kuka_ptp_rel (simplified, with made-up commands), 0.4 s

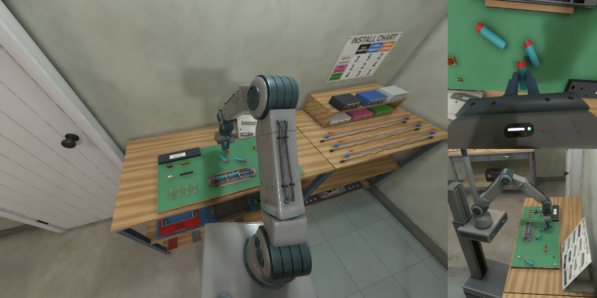R joints -5 39 13 99 -11 42 -1, 575 129 80, 1 1 -100, -40 92 0, 17. Torso joints 552. Base. Camera 2 149 721, 66 -1 -75, -2 -100 0

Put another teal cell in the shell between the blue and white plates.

PTP_REL {A1 -3.07, A2 -8.16, A3 -9.23, A4 14.18, A5 8.44, A6 -7.08, A7 26.48}
GRIP(0.0)
